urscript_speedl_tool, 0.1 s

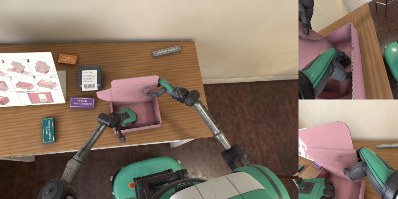R 116 952 365, -77 62 -18, -24 -1 97, 14, tips 16 34 123, 21 64 125, 4 63 124, -13 62 122, -28 64 110. L 32 1087 232, 2 100 -6, -85 -1 -53, 26, tips 15 -26 125, 21 -68 125, 4 -67 125, -12 -68 122, -28 -70 109. Base. Camera 1105, 12 94 32, 99 -13 0

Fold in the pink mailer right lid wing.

speedl(in_tool([-0.039, -0.002, -0.055, 0.00, 0.00, 0.00]), a=5) # right
rq_move(203) # right
set_thumb([-0.002, -0.040, 0.001]) # right
set_index([0.000, 0.016, 0.000]) # right
set_middle([0.000, 0.024, 0.005]) # right
set_ring([0.000, 0.029, 0.000]) # right
set_little([0.000, 0.034, 0.000]) # right
speedl(in_tool([0.000, 0.000, 0.000, 0.00, 0.00, 0.00]), a=5) # left
rq_move(159) # left
set_thumb([0.000, 0.000, 0.000]) # left
set_index([0.000, 0.000, 0.000]) # left
set_middle([0.000, 0.000, 0.000]) # left
set_ring([0.000, 0.000, 0.000]) # left
set_little([0.000, 0.000, 0.000]) # left
set_base([0.000, 0.000, 0.00])
